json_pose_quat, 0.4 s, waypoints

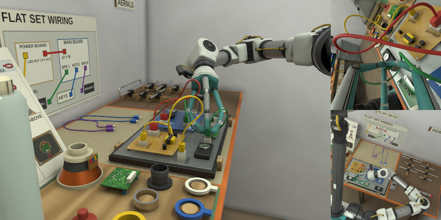R 425 52 811, -23 80 -56, 11 -55 -83, 6, tips 0 -5 199, 7 4 200, -14 2 204. Base. Camera 315 671 1042, 32 -90 -29, -94 -34 1
{"arm": {"position": [0.425, 0.052, 0.811], "rotation": [0.462, -0.878, -0.102, 0.076], "gripper": 0.006, "thumb": [0.000, -0.005, 0.199], "index": [0.007, 0.004, 0.200], "middle": [-0.014, 0.002, 0.204]}, "base": [0.000, 0.000, 0.000]}

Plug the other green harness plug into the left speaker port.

{"arm": {"position": [0.425, 0.053, 0.808], "rotation": [0.461, -0.879, -0.102, 0.076], "gripper": 0.000, "thumb": [0.000, 0.001, 0.197], "index": [0.003, 0.002, 0.199], "middle": [-0.003, 0.000, 0.201]}}
